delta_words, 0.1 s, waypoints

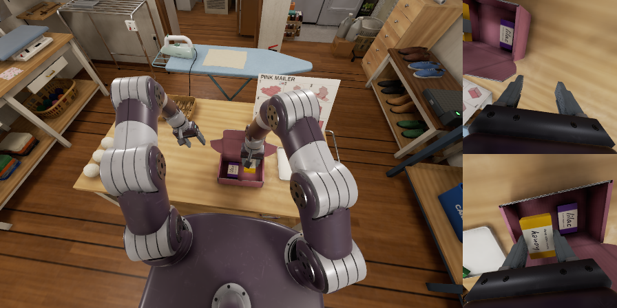R 89 734 422, 0 100 1, -99 0 12, 51. L -166 692 504, 30 95 2, -95 30 2, 65. Base. Camera 845, 0 84 54, 100 0 0

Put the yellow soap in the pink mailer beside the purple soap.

R down 40 ccw 1 close 6 L right 0 B500500500
